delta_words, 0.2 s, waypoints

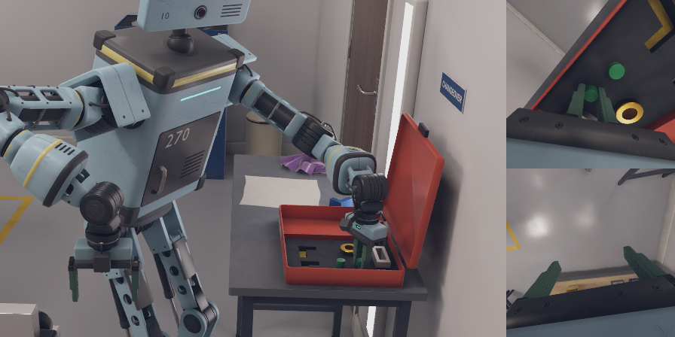R -276 770 1224, -1 100 0, 100 1 10, 110. L 312 845 1536, -1 100 0, -51 0 86, 20. Base. Camera 887, 1 36 93, 100 -4 0

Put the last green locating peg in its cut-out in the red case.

R right 0 L near 1 cw 1 open 24 B500500500
